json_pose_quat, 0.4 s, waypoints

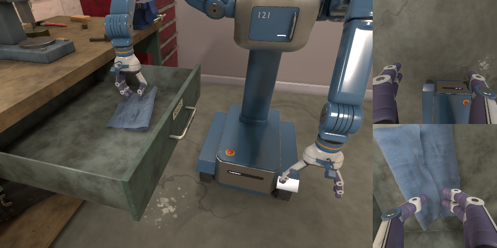R 458 -454 691, -1 2 -100, -1 -100 -2, 26, tips 0 -24 144, 12 20 146, -12 20 146. L 589 176 539, 5 -1 -100, 1 -100 1, 126, tips 0 75 145, 12 -74 147, -12 -74 147. Camera 1103 -30 1085, -76 -26 -59, -30 95 -3
{"right": {"position": [0.458, -0.454, 0.691], "rotation": [0.012, -1.000, 0.005, 0.003], "gripper": 0.026, "thumb": [0.000, -0.024, 0.144], "index": [0.012, 0.020, 0.146], "middle": [-0.012, 0.020, 0.146]}, "left": {"position": [0.589, 0.176, 0.539], "rotation": [0.003, 1.000, 0.004, 0.025], "gripper": 0.126, "thumb": [0.000, 0.075, 0.145], "index": [0.012, -0.074, 0.147], "middle": [-0.012, -0.074, 0.147]}}

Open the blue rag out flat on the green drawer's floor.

{"right": {"position": [0.438, -0.459, 0.676], "rotation": [0.012, -0.997, -0.082, 0.006], "gripper": 0.021, "thumb": [0.000, -0.022, 0.145], "middle": [-0.012, 0.019, 0.146]}, "left": {"rotation": [0.002, 1.000, 0.004, 0.025]}}
